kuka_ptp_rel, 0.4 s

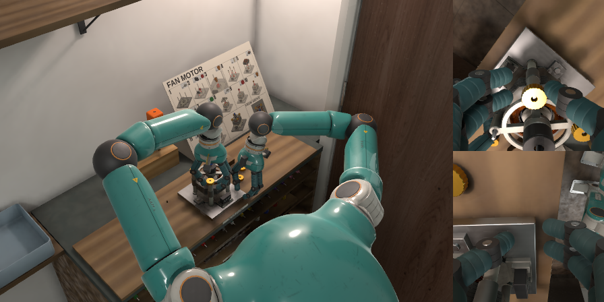R joints 90 75 -51 118 100 -82 -128, 448 -161 42, -3 28 -96, -98 -20 -3, 26, tips 0 -22 145, 12 21 146, -12 22 147. L joints 145 37 -95 91 -61 79 127, 453 -51 133, 0 0 -100, 67 74 0, 28, tips 0 23 145, 12 -22 146, -12 -22 146. Torso joints 368. Base. Camera -371 440 1046, 64 -42 -64, -56 -83 -1

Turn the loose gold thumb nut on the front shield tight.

R: PTP_REL {A1 0.13, A2 -0.10, A3 -0.02, A4 0.16, A5 -0.06, A6 -0.08, A7 0.29}
R: GRIP(32.3)
L: PTP_REL {A1 -1.54, A2 -0.19, A3 -0.20, A4 -5.26, A5 -0.61, A6 1.69, A7 -4.74}
